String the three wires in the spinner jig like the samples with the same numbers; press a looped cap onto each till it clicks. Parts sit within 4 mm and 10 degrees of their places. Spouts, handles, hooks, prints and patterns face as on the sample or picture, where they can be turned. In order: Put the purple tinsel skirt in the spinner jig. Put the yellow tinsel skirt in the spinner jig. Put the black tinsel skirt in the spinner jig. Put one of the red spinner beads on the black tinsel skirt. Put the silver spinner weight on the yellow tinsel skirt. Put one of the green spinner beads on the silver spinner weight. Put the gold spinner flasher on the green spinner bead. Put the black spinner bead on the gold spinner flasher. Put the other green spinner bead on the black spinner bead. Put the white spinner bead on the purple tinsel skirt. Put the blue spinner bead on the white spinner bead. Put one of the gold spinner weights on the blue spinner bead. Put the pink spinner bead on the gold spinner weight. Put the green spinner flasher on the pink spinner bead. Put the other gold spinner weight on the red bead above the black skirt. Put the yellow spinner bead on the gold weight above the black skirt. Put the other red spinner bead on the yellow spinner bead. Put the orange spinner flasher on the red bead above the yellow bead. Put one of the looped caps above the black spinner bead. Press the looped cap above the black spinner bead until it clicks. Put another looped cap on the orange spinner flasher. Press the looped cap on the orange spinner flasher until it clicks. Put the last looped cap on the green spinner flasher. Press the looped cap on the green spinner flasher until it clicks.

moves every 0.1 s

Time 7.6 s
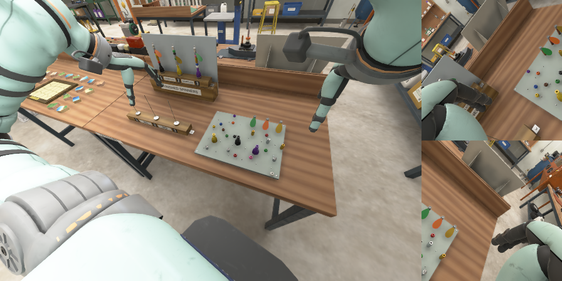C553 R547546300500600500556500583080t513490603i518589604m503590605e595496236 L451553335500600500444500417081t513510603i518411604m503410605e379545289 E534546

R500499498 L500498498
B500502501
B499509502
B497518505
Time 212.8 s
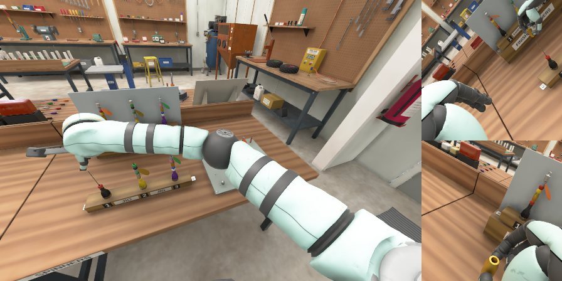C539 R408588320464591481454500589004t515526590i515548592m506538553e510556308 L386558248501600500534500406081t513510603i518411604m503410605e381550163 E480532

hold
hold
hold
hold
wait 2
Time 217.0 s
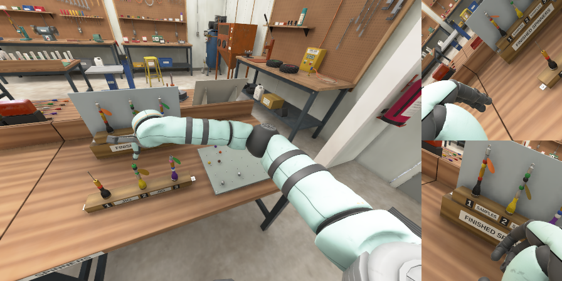C540 R441589337460591487468499595014t514521590i514558592m506536562e541558322 L386558248501600500534500406081t513510603i518411604m503410605e381550163 E480532

R549501524499509500500
R549504523500509499500
R548510522500509499500
R545516521500509500500
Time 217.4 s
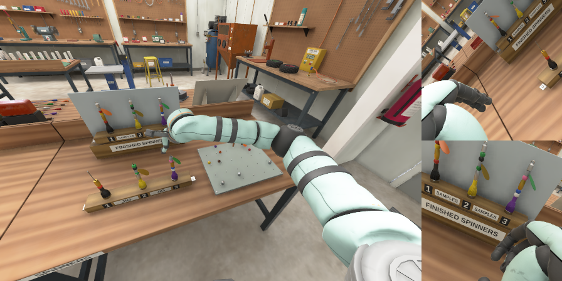C539 R462592348459591492481500598014t514521590i514558592m506536562e560560323 L386558248501600500534500406081t513510603i518411604m503410605e381550163 E480532

R543523519500509500500
R541528517500509500500
R539531516500509500500
R538533515500508500500
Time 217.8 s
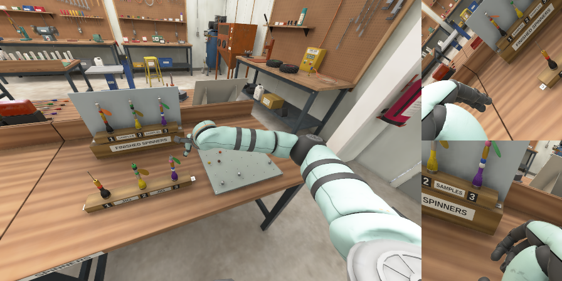C540 R480604356458591498495500600014t514521590i514558592m506536562e574566320 L386558248501600500534500406081t513510603i518411604m503410605e381550163 E480532

R537534516500508500500e523512491
R537533516500509500500
R538532515500509500500
R537531515500508500500
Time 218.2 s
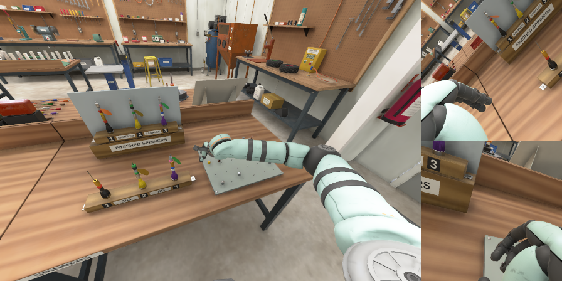C540 R496619364458590503508500600014t514521590i514558592m506536562e584571315 L386558248501600500534500406081t513510603i518411604m503410605e381550163 E480532

R533526513500507500500
R528519511500506500500
R520512508500505499500
R513507505
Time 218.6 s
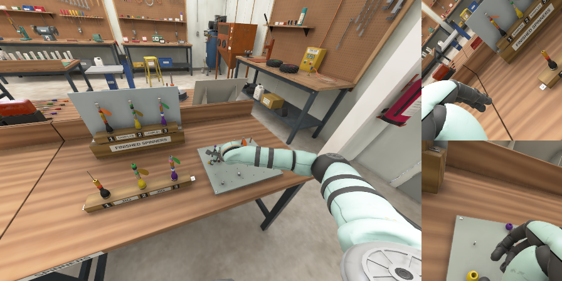C540 R508629369458591507517500599014t514521590i514558592m506536562e589575312 L386558248500600500534500406081t513510603i518411604m503410605e380550163 E480532

R507503502500501500500
hold
hold
hold
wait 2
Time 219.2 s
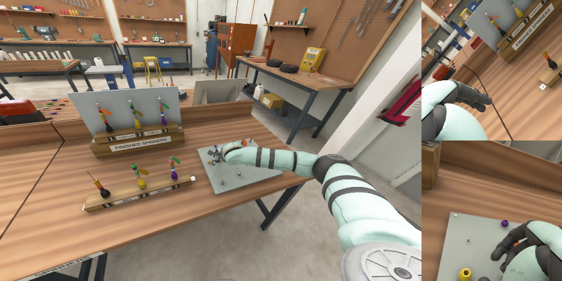C540 R510630370458591507518500598014t514521590i514558592m506536562e590575311 L386558248500600500534500406081t513510603i518411604m503410605e381550163 E480532

R499499499
hold
hold
hold
R496500500
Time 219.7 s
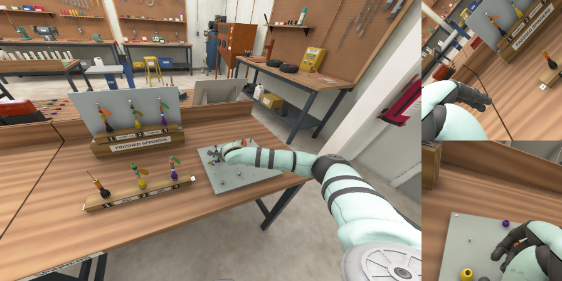C540 R510630370458591507518500598014t514521590i514558592m506536562e590575312 L386558248500600500534500406081t513510603i518411604m503410605e381550163 E480532

R491503501
R490509501e488506503
R491513500e488508502
R495512500e491508501
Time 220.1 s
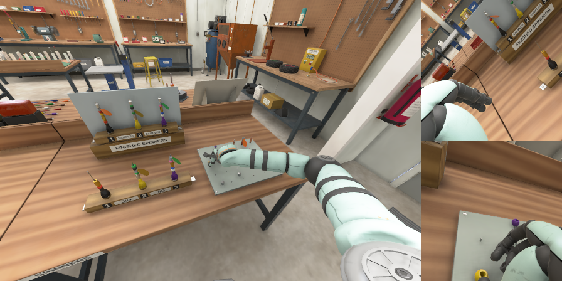C539 R505635371459591507517500598014t514521590i514558592m506536562e585578313 L386558248500600500534500406081t513510603i518411604m503410605e381550163 E480532

R499509500
R500505499
hold
hold
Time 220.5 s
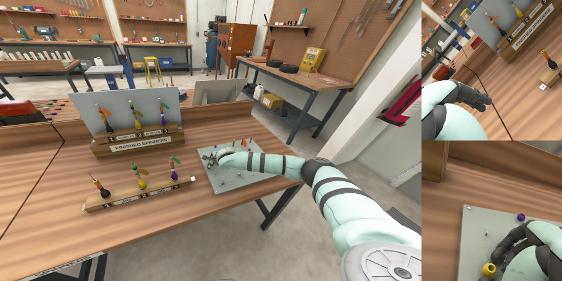C539 R505638371458591507517500598014t514521590i514558592m506536562e584580313 L386558248500600500534500406081t513510603i518411604m503410605e381550163 E480532

Rt500503500i500497500
Rt500505500i500495500
hold
Ri500495500
Ri500495500
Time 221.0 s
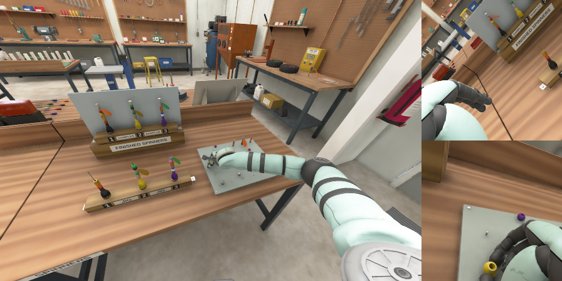C539 R505638371458591507518500598007t514525590i515553592m506536562e584580313 L386558248500600500534500406081t513510603i518411604m503410605e381550163 E480532

Rt500501500i500495500
Rt500499500i500499500
Rt500500499i500498499
Rt500502499i500498498m500500498
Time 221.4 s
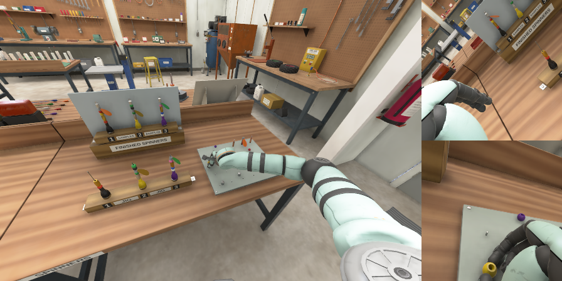C539 R505638371458591507518500598006t514525590i515550592m506536562e584580313 L386558248500600500534500406081t513510603i518411604m503410605e381550163 E480532

Rt501503499i501497499m500500497
hold
Rm500500497
Rt500503499i500497499
